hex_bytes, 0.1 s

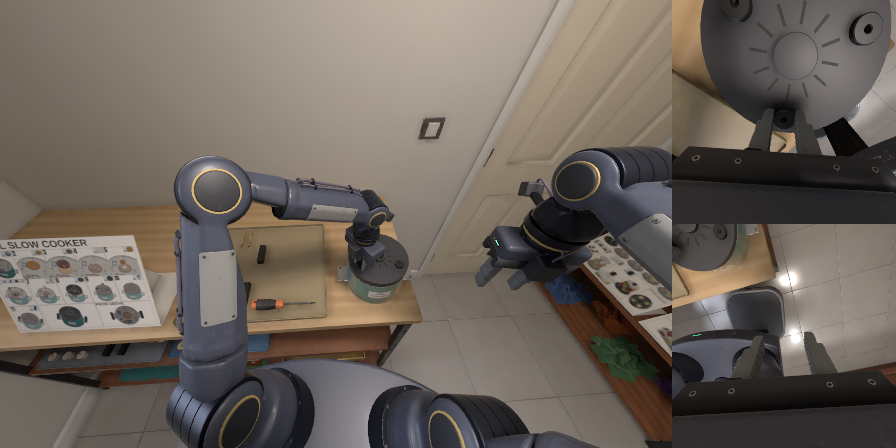R 295 370 200, 0 100 0, 99 0 -11, 48. L 75 575 370, 0 100 0, 58 0 -81, 24. Base. Camera 1593, 0 74 68, 100 0 0

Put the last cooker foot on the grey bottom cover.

8008008008008008009117FF80280A800800800E00800800800
